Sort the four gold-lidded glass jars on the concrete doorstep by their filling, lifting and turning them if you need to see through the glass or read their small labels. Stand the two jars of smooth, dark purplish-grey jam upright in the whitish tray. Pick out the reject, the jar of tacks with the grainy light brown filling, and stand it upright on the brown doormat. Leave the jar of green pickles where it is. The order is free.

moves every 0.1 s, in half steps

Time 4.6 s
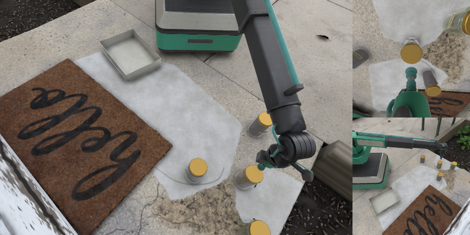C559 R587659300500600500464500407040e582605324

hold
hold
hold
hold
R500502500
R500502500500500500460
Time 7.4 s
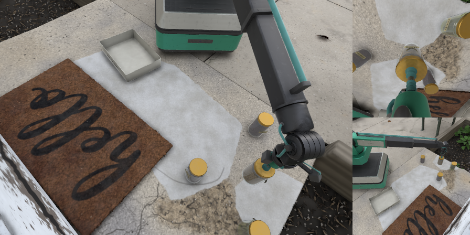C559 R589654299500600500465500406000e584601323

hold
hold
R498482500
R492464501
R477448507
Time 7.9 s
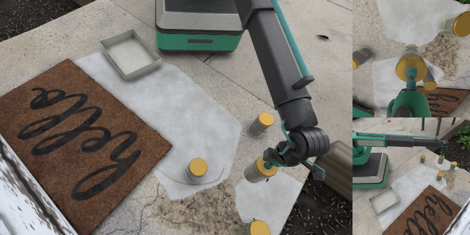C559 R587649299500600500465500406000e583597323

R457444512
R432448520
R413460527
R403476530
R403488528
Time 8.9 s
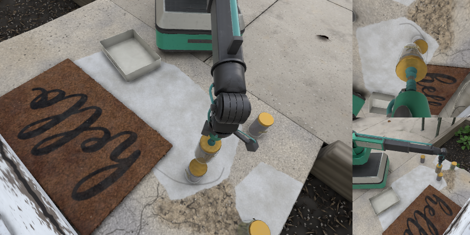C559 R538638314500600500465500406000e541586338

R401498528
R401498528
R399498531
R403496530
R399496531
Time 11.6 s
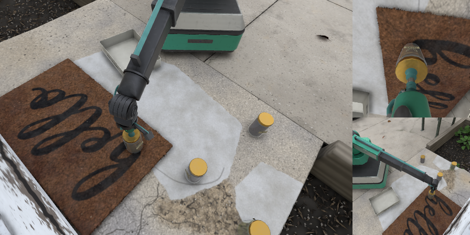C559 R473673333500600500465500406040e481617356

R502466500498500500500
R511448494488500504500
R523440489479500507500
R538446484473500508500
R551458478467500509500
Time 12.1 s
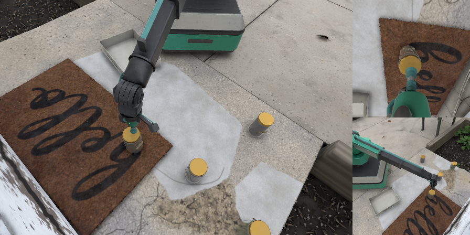C559 R478660331496599486465485407040e487606361

R561470473465500509500
R564480470465500507500
R566488470464500505500
R566492470466500505500
R574496465480498501500
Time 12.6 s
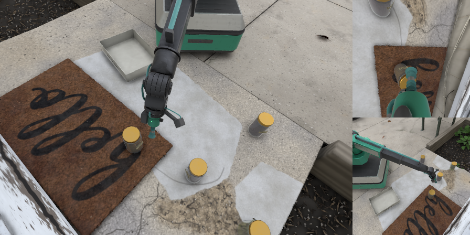C559 R496655323489589455467454417040e506605368

R581500462493498495500
R576502465513500492500
R570502470527500490500
R566504470533498491500
R564508470535498493500
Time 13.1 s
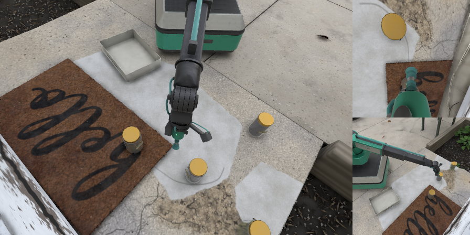C559 R516655314496594467465468412040e521603354

R566510470537500493500
R564512470536500495500
R559514473530500496500
R551516476526500496500
R540516482516500498500
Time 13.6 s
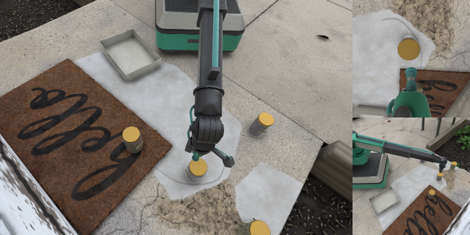C559 R533659306500600497465497406040e534605332

R528516486506500499500
R513508494502500500500
hold
hold
R500500500
R500502500500500500460
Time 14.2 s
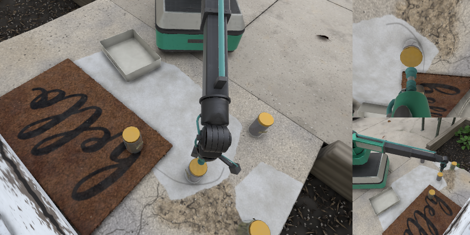C559 R536661305500600500465500406040e537607329

R500518500
R500534500
R500546500
R500550500
R500548500
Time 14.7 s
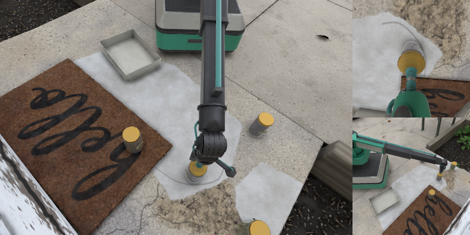C559 R536672305500600500465500406000e537615329

R500536500
R500526500
R500516500
hold
R500508498
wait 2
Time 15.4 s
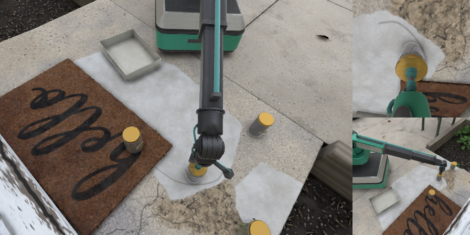C559 R536676305500600500465500406000e537620329

R500496500
R500482500
R500458498
R500440498
R500440500
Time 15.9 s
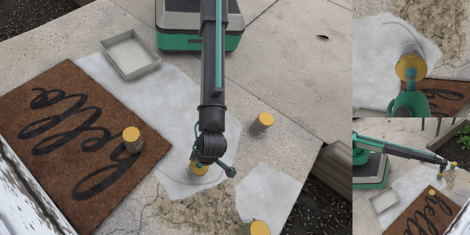C559 R536669304500600500465500406000e537614328

R500448500
R500470500
hold
hold
R495486511
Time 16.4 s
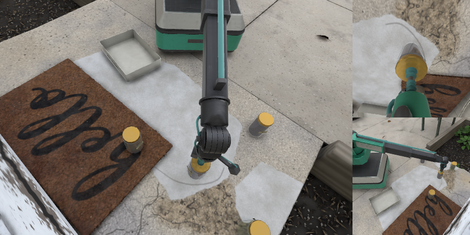C559 R536662304500600500465500406000e537608329

R487474524
R474472546
R463480566
R453484582
R448486590
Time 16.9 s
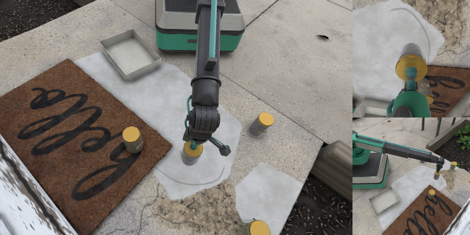C559 R528657319500600500465500406000e530603343

R449490592
R445492597
R447494593
R447494593
R447494595
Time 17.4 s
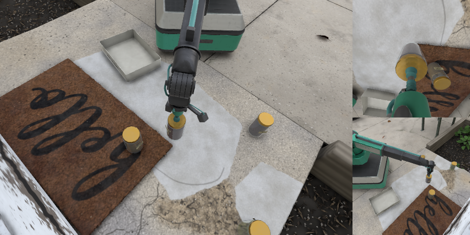C559 R514656345500600500465500406000e517601369

R449494594
R445494597
R447494593
R447494595
R449494592
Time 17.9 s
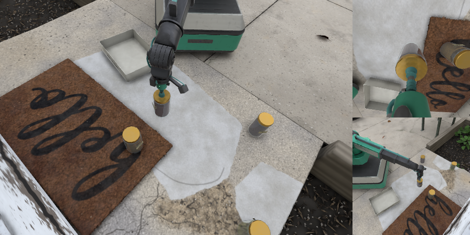C559 R499655371500600500465500406000e505599394

R447494593
R445492597
R447492597
R448494590
R447494595
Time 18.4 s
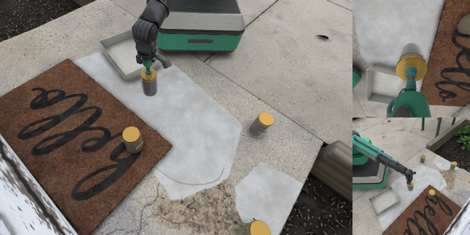C559 R484654397501600500465500406000e493598419

R449494592
R449494592
R447494595
R447492593
R447494593
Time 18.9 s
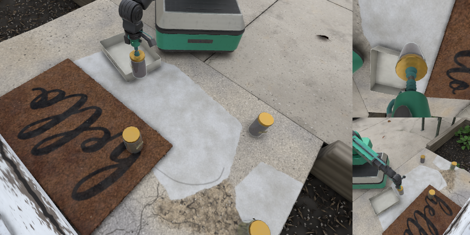C559 R470653423501600500465500406000e482596443

R447494595
R449494592
R447494595
R449494592
R447494593
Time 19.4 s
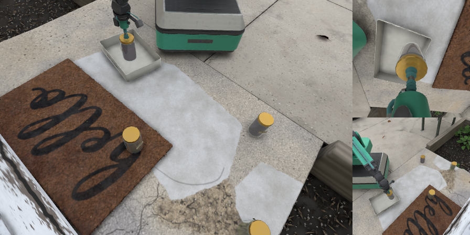C559 R455652449501600500465500406000e471595466

R447496593
R449504592
R449514592
R453532582
R461548566
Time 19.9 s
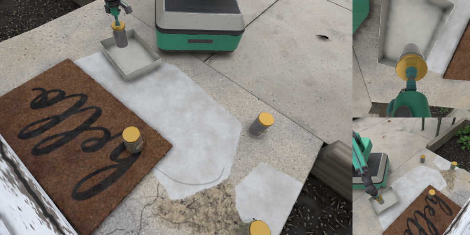C559 R441656474500600500465500406000e461598486

R474560544
R487564522
R493558509
R498546502
R500532498
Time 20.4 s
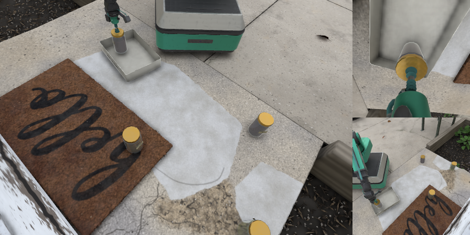C559 R437672481500600500465500406000e456612491

R500524498500500500530
R500510500
hold
hold
R500502498
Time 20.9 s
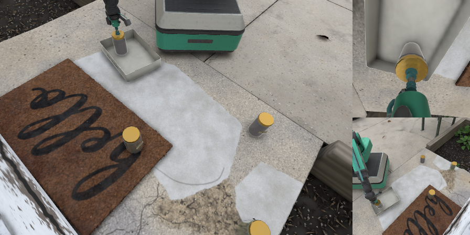C559 R437675481500600500465500406040e456614491

hold
hold
hold
R500482500
R502462498498500502500
R510438484495500509500
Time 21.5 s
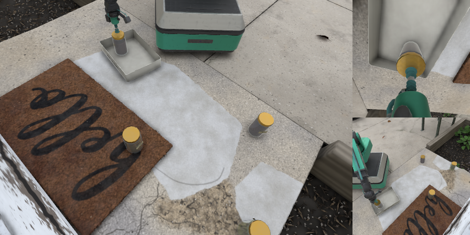C559 R437669480499600499465499406040e457611491

R521426467492500515500
R535434446490500516500
R546450427490500512500
R555466417493500505500
R558480413496500501500
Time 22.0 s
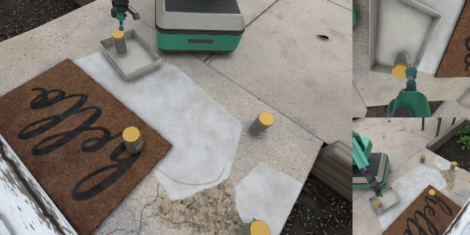C559 R449655462489599492465488407040e471598482

R560492412494500501500
R562498414490500501500
R567500416490498501500
R567500420490498501500
R571500417488500502500
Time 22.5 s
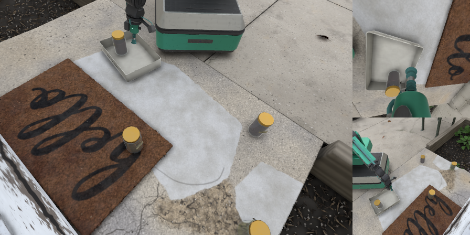C559 R467654439487598484466481408040e486597466

R571500419484500502500
R573500421482498503500
R574500425482498503500
R578500426478498503500
R578500428476498501500
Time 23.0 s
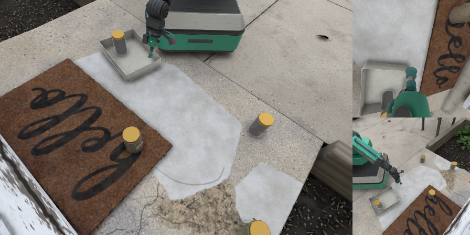C559 R488654417484593467468464412040e504599454

R583500429472498500500
R581500434468498501500
R578500438464498501500
R573500445465496499500
R573500447471496496500
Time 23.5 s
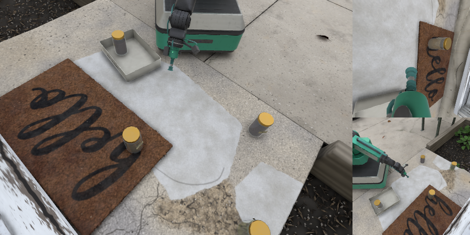C559 R510655400485579441470439427040e521604450

R575500447479496493500
R583500448488496490500
R591500446492494489500
R591500446494494489500
R594500448496494486500
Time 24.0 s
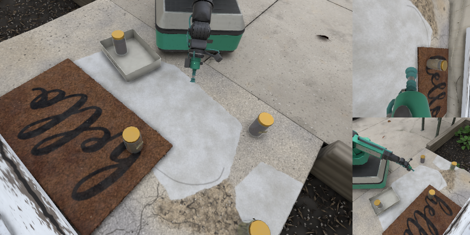C559 R534655385495574433467435432040e537607441

R596500452496494486500
R594500454498496488500
R595500456510496488500
R595500460523496489500
R596500462529496492500
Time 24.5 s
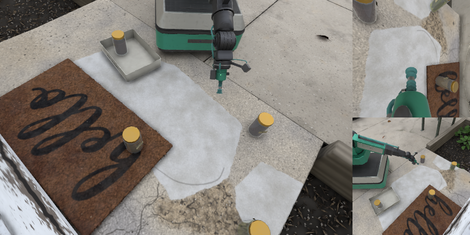C559 R561655373505580440463446424040e554606426

R592500466534496495500
R592500468538496497500
R592502468538498499500
R595504470536500501500
R595506474537500503500
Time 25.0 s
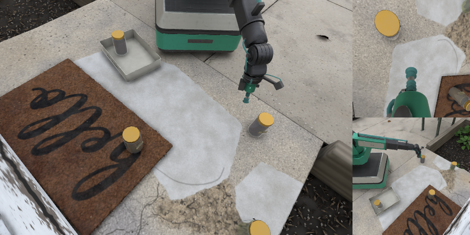C559 R587655364507596471464475410040e575602404

R596508476537498505500
R592512477535498507500
R588516479531500508500
R575520485523500507500
R555518490515500504500
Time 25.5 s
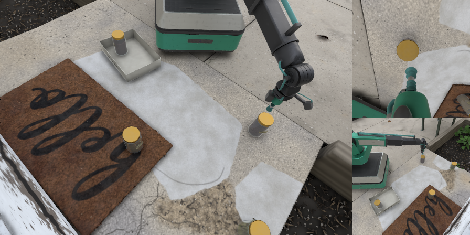C559 R610659359500600499465499406040e600603383

R538516495
R518510497
hold
hold
hold
R500516500500500500460
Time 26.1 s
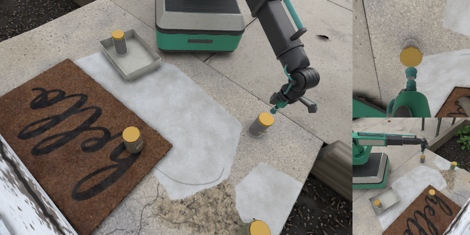C559 R613661358500600500465500406040e605606381

R502534498
R502546498
R502550498
R500546500
R500538500
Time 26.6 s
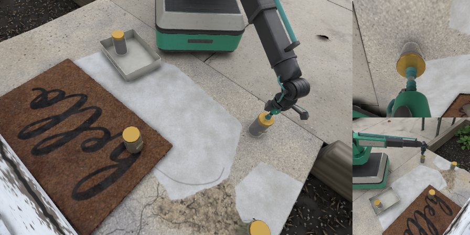C559 R614673358500600500465500406000e605616380

R500526500
R500516500
R500508500
hold
hold
R500496500
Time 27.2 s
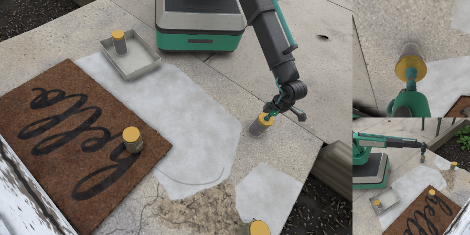C559 R614676358500600500465500406000e605619380

R500482500
R500458500
R500440500
R500440500
R500450500
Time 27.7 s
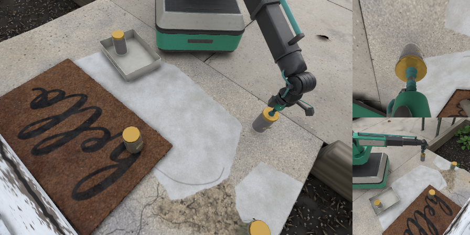C559 R614664358500600500465500406000e605609380

R500472500
hold
R500496500
hold
R498494500
R491486505
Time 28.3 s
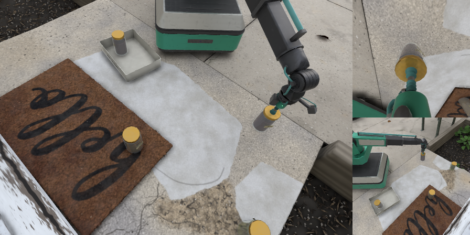C559 R613662358500600500465500406000e605606380

R478478513
R457476526
R437478537
R420482548
R410488551
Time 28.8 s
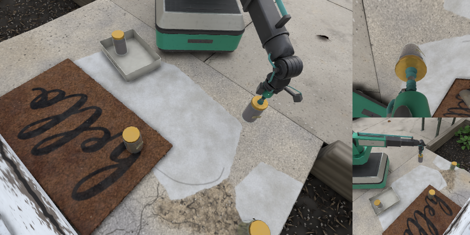C559 R598657368500600500465500406000e592602389

R407490554
R407492556
R409492554
R407494554
R409494554
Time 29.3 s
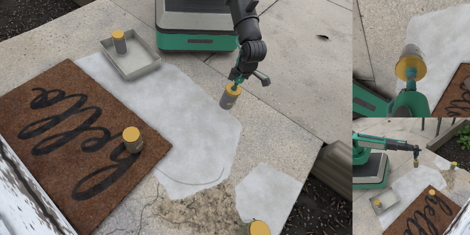C559 R572655383500600500465500406000e570600404

R407494556
R409494554
R409492554
R409492554
R410494551
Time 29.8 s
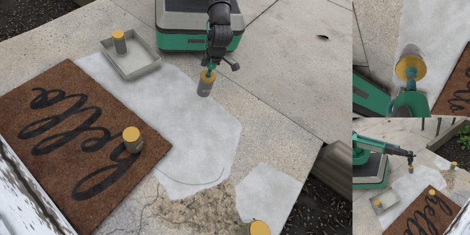C559 R546654398500600500465500406000e548598420

R408494552
R409494554
R411494553
R409494554
R411492553
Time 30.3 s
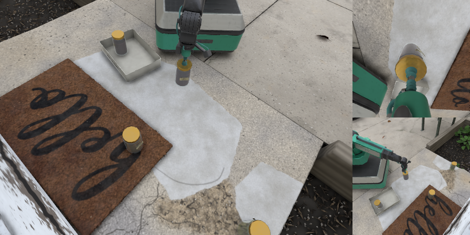C559 R521653413500600500465500406000e527596434

R407492556
R407494554
R407494554
R409494554
R407494554
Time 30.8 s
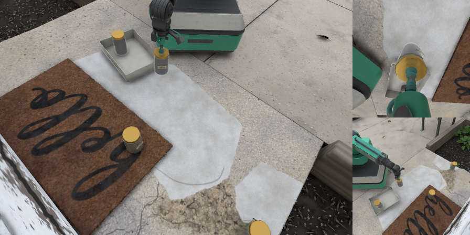C559 R495652428500600500465500406000e507595448

R409494554
R407494554
R410494551
R407496554
R410506551
